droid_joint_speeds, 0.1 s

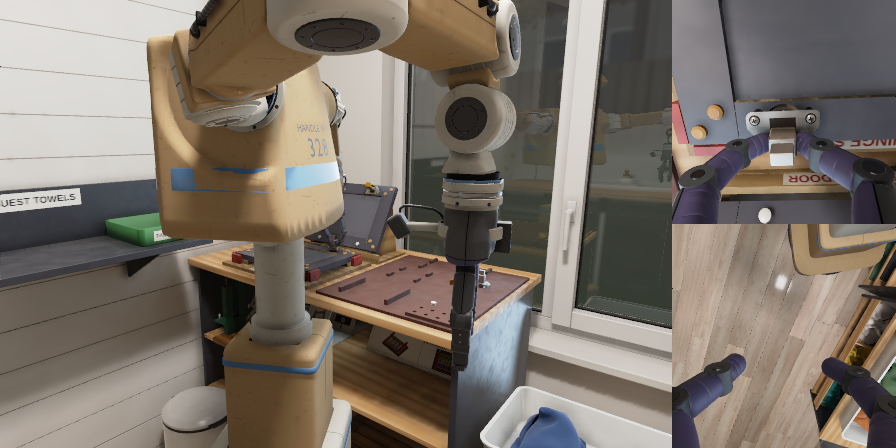R joints 103 54 -103 122 -84 5 77, 323 -330 1092, 0 0 -100, 17 99 0, 61, tips 0 -39 146, 0 38 147. L joints 42 103 -130 69 -2 31 51, -31 723 943, 2 -2 -100, -87 50 -3, 15, tips 0 15 145, 0 -16 146. Torso joints 665. Base. Camera 272 -803 1310, -19 96 -19, 98 19 0

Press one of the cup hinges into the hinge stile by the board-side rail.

[0.00, 0.00, 0.00, 0.00, 0.00, 0.00, 0.00, 0.52, 0.000, 0.000, 0.000, 0.000, 0.000, 0.000, 0.10, -0.08, -0.22, -0.06, 0.14, -0.01, 0.09, 1.00, 0.000, 0.000, 0.000, 0.000, 0.000, 0.000, 0.000, 0.000, 0.000, 0.00]
